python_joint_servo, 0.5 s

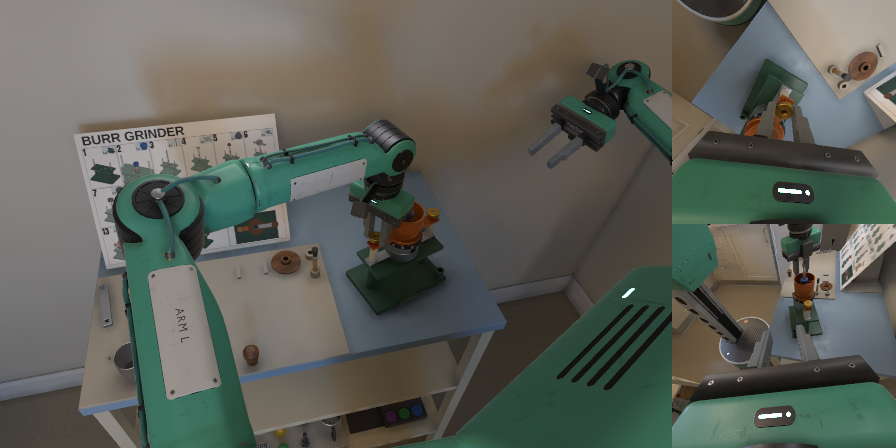R joints 92 47 -84 53 -31 107 -92, 665 -347 303, -31 82 -47, 93 36 1, 36. L joints 102 14 -100 83 102 -84 18, 619 -12 183, 1 0 -100, 76 65 0, 24. Torso joints 588. Base. Camera 26 197 841, 69 -15 -71, -18 -98 3
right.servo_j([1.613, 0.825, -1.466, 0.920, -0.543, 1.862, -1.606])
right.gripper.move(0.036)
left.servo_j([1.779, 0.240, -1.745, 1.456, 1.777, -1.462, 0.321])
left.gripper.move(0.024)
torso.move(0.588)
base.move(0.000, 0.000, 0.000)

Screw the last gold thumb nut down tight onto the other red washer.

right.servo_j([1.612, 0.824, -1.466, 0.920, -0.544, 1.861, -1.606])
left.servo_j([1.736, 0.250, -1.686, 1.461, 1.726, -1.507, -0.763])
left.gripper.move(0.000)
torso.move(0.589)
